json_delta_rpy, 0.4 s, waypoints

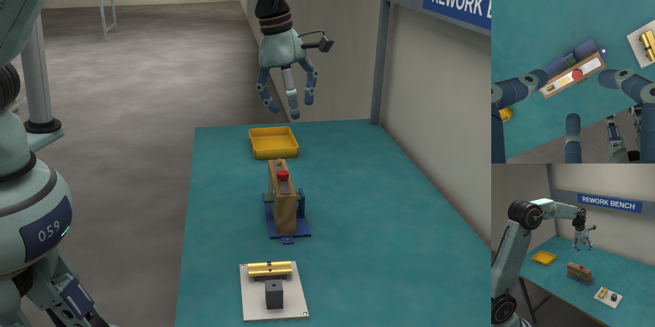R 545 204 279, 19 8 -98, -63 -76 -18, 60, tips 0 -38 146, 33 19 146, -33 19 146. Base. Camera 747 -661 577, -30 85 -43, 95 32 -3

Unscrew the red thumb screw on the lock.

{"arm": {"position": {"x": -24.9, "y": 20.7, "z": 7.6}, "rotation": {"roll": -4.1, "pitch": 10.7, "yaw": -11.8}, "thumb": {"thumb_x": 0.0, "thumb_y": -0.2, "thumb_z": 0.0}, "index": {"index_x": 0.3, "index_y": 0.2, "index_z": 0.1}, "middle": {"middle_x": -0.2, "middle_y": 0.3, "middle_z": 0.1}}, "base": {"forward": -0.2, "left": -0.2, "turn_left": 0.0}}
